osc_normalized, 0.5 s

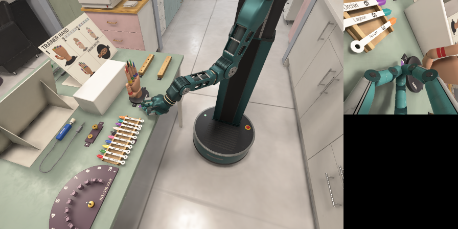R 470 -397 899, 2 -88 -47, -83 -28 48, 0, tips 0 -5 152, 7 4 152, -6 3 151. Base. Camera 917 9 1556, -54 -30 -79, -41 91 -7

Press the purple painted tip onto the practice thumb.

[0.162, -0.229, 0.128, 0.538, 0.015, -0.041, 0.89, 0.000, 0.000, 0.000, 0.000, 0.000, 0.000, 0.000, 0.000, 0.000, 0.000, 0.000, 0.000]
